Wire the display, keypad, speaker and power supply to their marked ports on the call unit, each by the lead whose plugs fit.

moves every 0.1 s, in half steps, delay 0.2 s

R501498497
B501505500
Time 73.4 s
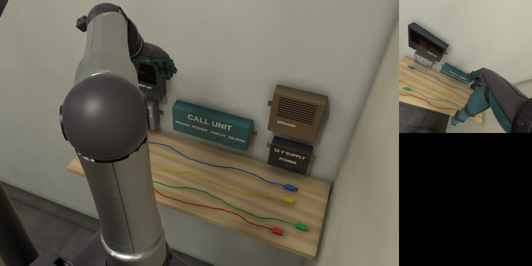C543 R471637446500600500553500585096t515488623i521606624m504606625r487607622l472604602e477572335

B502517500
B504532500
R493502504 B505545500
B506551500
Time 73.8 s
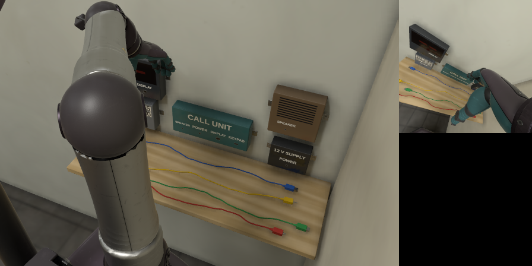C543 R470637447500600500553500585096t515488623i521606624m504606625r487607622l472604602e475572337

B506550500
B505542500
B503529500
B501513500
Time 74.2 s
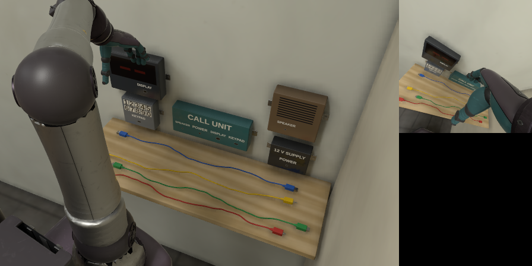C543 R453637461500600500553500585096t515488623i521606624m504606625r487607622l472604602e459572350

hold
hold
hold
hold
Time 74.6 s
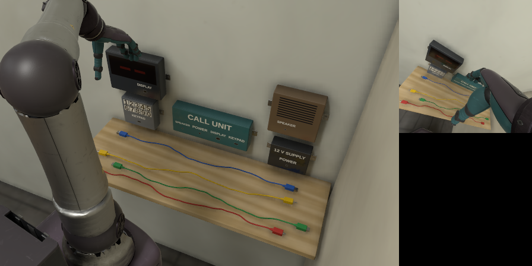C543 R448637465500600500553500585096t515488623i521606624m504606625r487607622l472604602e452572354

hold
hold
hold
hold
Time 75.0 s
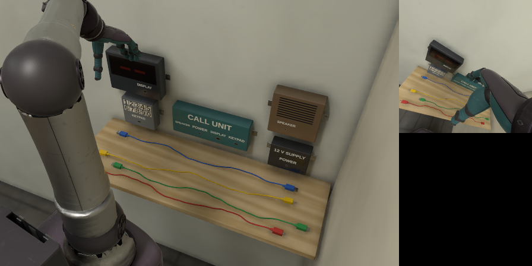C543 R447637466500600500553500585096t515488623i521606624m504606625r487607622l472604602e453572354

Ri499500500m500495500r500499500
Ri497500500m500471496r500482501l500495503
Ri495500500m501447477r501452490l503467506
Ri495500500m502448460r502438461l507440489
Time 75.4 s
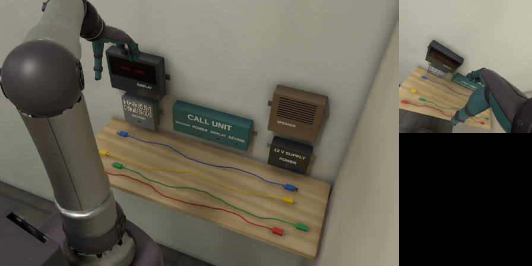C543 R447637466500600500553500585096t515488623i521606624m504603625r487605622l472604602e453572354

Rm502469456r502457449l507443460
Rr501483462l502471455
Rm501498488r501498481l500496471
Rl500501489
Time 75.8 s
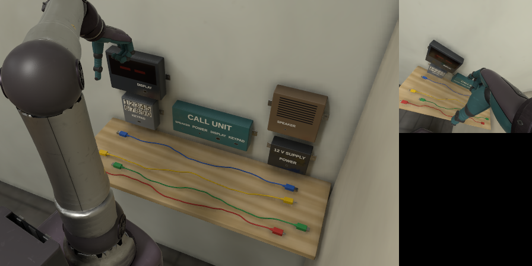C543 R447637466500600500553500585072t515488623i515605624m506545581r489541578l478538580e453572354

R501500497t500503501i500494501r500500495l501500496
R497508504499498503500t500512502i500483502m500500499r500500498
R493520513501496506500t500511501i500484501
R487542527500494513500t500512500i500487500
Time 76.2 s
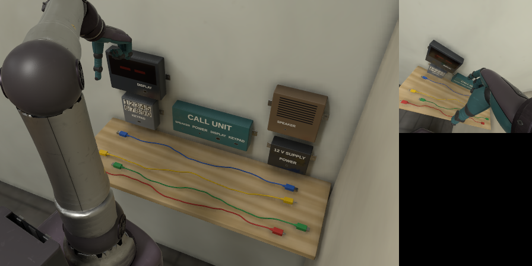C543 R447637466500600500553500585068t515489624i515601625m507544575r490540567l478539560e453572354

R479564543500490518500t500509500i500489500
R472590558501486524500t500511500i500487500
R464608569502484530500t500512500i500488500
R461622568504484534500t500510500i500488500
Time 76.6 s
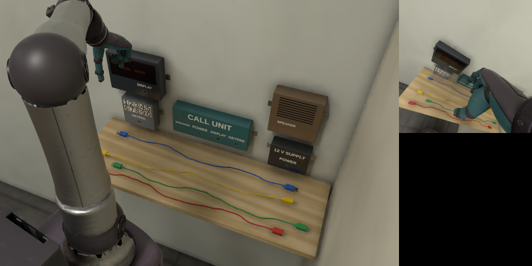C543 R444645471493600499549504587044t515505625i515582625m507544574r490540566l479539560e453572359

R462628561507486535500t500510500i500495500
R463636545510488536500t500509500i500496500
R463640529511492535500t500509500
R464644510513496534500t500501499i500494499r500500499l500500499
